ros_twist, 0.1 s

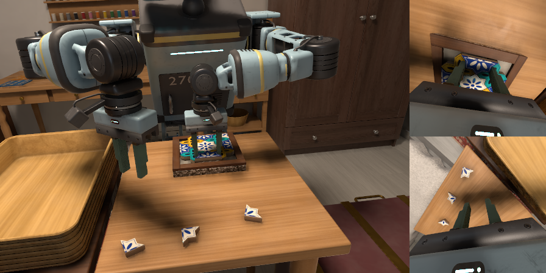R 619 -196 148, 0 -2 -100, -62 -79 2, 34. L 408 -16 49, 0 1 -100, -6 -100 -1, 54. Base. Camera 1103 -120 432, -89 13 -43, 16 99 -5

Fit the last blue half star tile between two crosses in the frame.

right_twist: {linear: {x: 0.000, y: 0.000, z: 0.000}, angular: {x: 0.00, y: 0.00, z: 0.00}}
right_gripper: {position: 0.034}
left_twist: {linear: {x: 0.003, y: 0.001, z: 0.000}, angular: {x: 0.00, y: 0.00, z: 0.00}}
left_gripper: {position: 0.069}
cmd_vel: {linear: {x: 0.000, y: 0.000}, angular: {z: 0.00}}
